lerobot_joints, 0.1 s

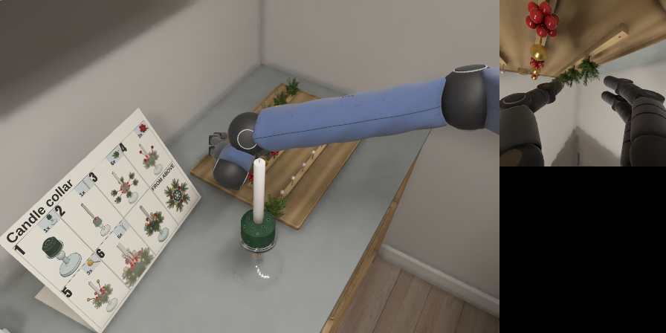R joints 49 43 -66 76 -53 -87 67, 901 -580 105, 36 -79 -50, 91 41 2, 72, tips 0 -48 176, 15 46 178, -15 47 178. Torso joints 919. Base. Camera 483 143 898, 32 -60 -73, -88 -47 0
{"j1.pos": 48.7, "j2.pos": 42.8, "j3.pos": -65.7, "j4.pos": 75.6, "j5.pos": -52.5, "j6.pos": -86.7, "j7.pos": 67.0, "grip.pos": 47, "thumb_x.pos": 0.0, "thumb_y.pos": -48.0, "thumb_z.pos": 176.2, "index_x.pos": 15.2, "index_y.pos": 46.3, "index_z.pos": 178.0, "middle_x.pos": -15.2, "middle_y.pos": 46.6, "middle_z.pos": 177.8, "t1.pos": 919.0, "forward.pos": 0.0, "left.pos": 0.0, "turn_left.pos": 0.0}

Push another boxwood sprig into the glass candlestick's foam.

{"j1.pos": 49.4, "j2.pos": 42.1, "j3.pos": -67.7, "j4.pos": 74.4, "j5.pos": -51.0, "j6.pos": -85.8, "j7.pos": 66.9, "grip.pos": 47, "thumb_x.pos": 0.0, "thumb_y.pos": -48.1, "thumb_z.pos": 176.2, "index_x.pos": 15.2, "index_y.pos": 46.5, "index_z.pos": 178.0, "middle_x.pos": -15.2, "middle_y.pos": 47.0, "middle_z.pos": 177.8, "t1.pos": 919.1, "forward.pos": 0.0, "left.pos": 0.0, "turn_left.pos": 0.0}
